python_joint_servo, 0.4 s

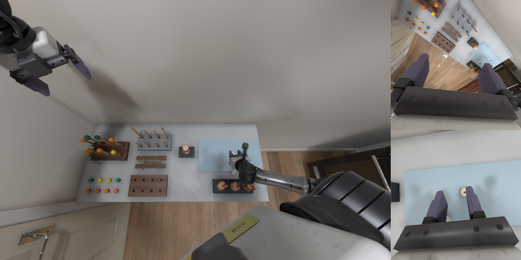R joints -30 40 -33 117 -33 -62 -92, 239 -305 124, 61 -28 -74, -42 -91 0, 38. L joints 107 26 -92 79 -76 98 -127, 593 133 637, 0 0 -100, 0 -100 0, 94. Torso joints 742. Base. Head -30 69. Camera 208 -28 925, 31 -18 -93, -50 -86 0
right.servo_j([-0.516, 0.693, -0.568, 2.050, -0.572, -1.080, -1.606])
right.gripper.move(0.038)
left.servo_j([1.860, 0.460, -1.611, 1.375, -1.333, 1.707, -2.215])
left.gripper.move(0.094)
torso.move(0.742)
base.move(0.000, 0.000, 0.000)
head.move(-0.526, 1.200)

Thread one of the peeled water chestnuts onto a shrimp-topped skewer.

right.servo_j([-0.451, 0.640, -0.544, 1.861, -0.566, -1.012, -1.533])
